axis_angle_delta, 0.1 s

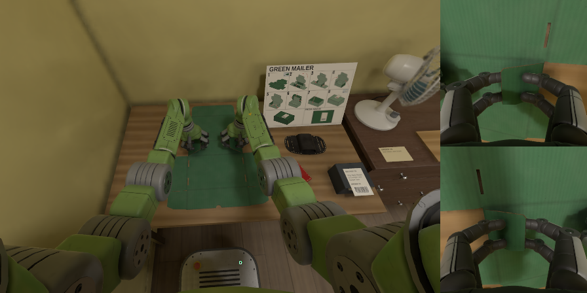R 616 -93 30, 0 18 -98, 0 98 18, 22, tips 18 -19 130, 18 19 131, -18 19 131, -18 -19 130. L 616 69 30, 0 -19 -98, 0 98 -19, 23, tips 18 20 130, 18 -20 131, -18 -20 131, -18 20 130. Base. Camera 110 -5 798, 54 -3 -84, -6 -100 0

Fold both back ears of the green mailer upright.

right position: -0.3 1.0 -0.8; rotation: 0.72 -0.69 -0.06 0.4; gripper: 2.5; thumb: 0.0 -0.1 0.1; index: 0.0 0.2 0.0; middle: 0.0 0.1 0.0; ring: 0.0 -0.5 0.2
left position: -0.4 -1.1 -0.8; rotation: -0.62 -0.78 -0.01 0.5; gripper: 2.5; thumb: 0.0 0.1 0.1; index: 0.0 -0.1 0.0; middle: 0.0 -0.1 0.0; ring: 0.0 0.2 0.1
